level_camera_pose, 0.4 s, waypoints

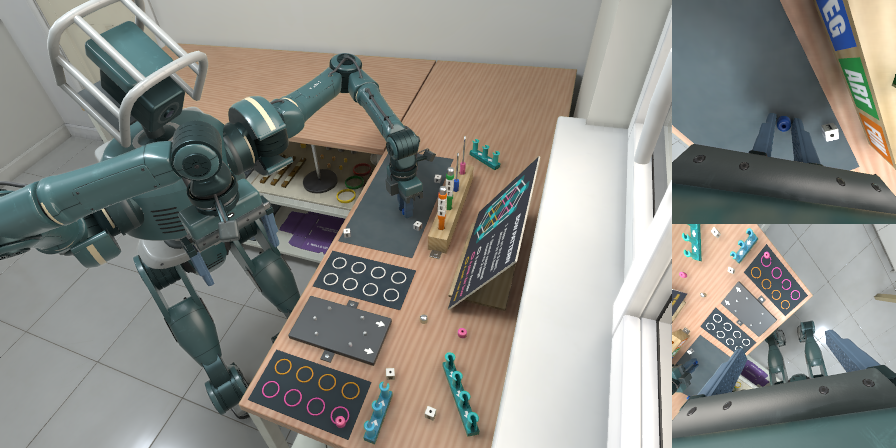R -225 538 503, 0 100 0, -81 0 -59, 110. L 72 861 924, 1 100 0, 36 -1 -93, 23. Base. Camera 1638, -9 69 72, 99 13 0
R444634376500600500419500441110 L518715481501600500536499407023 B500500500

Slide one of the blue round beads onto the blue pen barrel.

L518714481501600500536500407000
